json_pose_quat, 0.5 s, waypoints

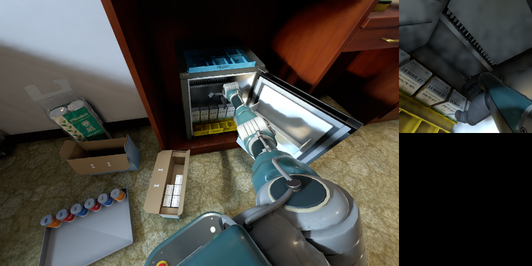R 656 -565 309, -1 -15 -99, 92 -40 5, 52, tips 15 13 125, 24 80 126, 7 81 126, -9 40 66, -21 39 60. Base. Head -32 52. Camera 117 -43 938, 52 -32 -79, -53 -85 0
{"arm": {"position": [0.656, -0.565, 0.309], "rotation": [0.057, 0.835, 0.546, -0.045], "gripper": 0.052, "thumb": [0.015, 0.013, 0.125], "index": [0.024, 0.080, 0.126], "middle": [0.007, 0.081, 0.126], "ring": [-0.009, 0.040, 0.066], "little": [-0.021, 0.039, 0.060]}, "base": [0.000, 0.000, 0.000], "head": [-0.558, 0.907]}

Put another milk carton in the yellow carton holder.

{"arm": {"position": [0.528, -0.452, 0.341], "rotation": [0.056, 0.835, 0.546, -0.046], "middle": [0.006, 0.081, 0.126]}, "head": [-0.556, 0.906]}
